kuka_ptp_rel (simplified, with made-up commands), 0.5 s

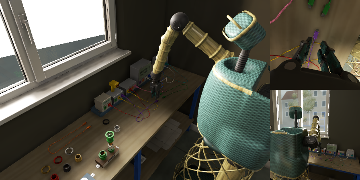R joints 129 -15 4 115 9 -15 101, 632 -113 83, -1 -7 -100, -100 9 0, 30. Torso joints 786. Camera -107 1064 1162, 51 -62 -59, -77 -64 1

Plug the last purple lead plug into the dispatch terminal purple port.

PTP_REL {A1 -0.31, A2 0.48, A3 -0.09, A4 0.26, A5 0.13, A6 0.44, A7 -0.13}
